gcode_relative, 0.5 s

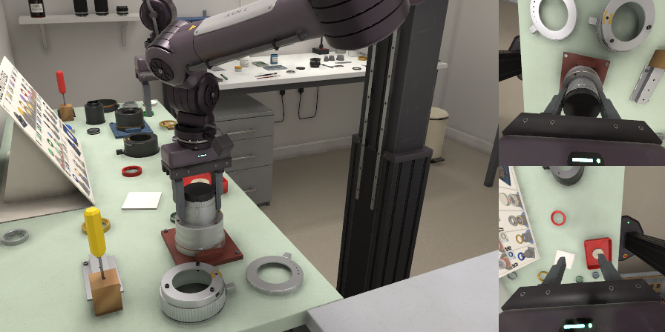R 386 -199 182, 1 0 -100, -100 1 -1, 62. L 406 102 87, 0 0 -100, 99 10 0, 58. Base. Camera 611 774 471, -38 -84 -40, -91 41 1

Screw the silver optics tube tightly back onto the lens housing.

T2 G91 G1 X-0.5 Y0.8 Z-0.2 A0.2 B0.0 C-64.5 S40.3
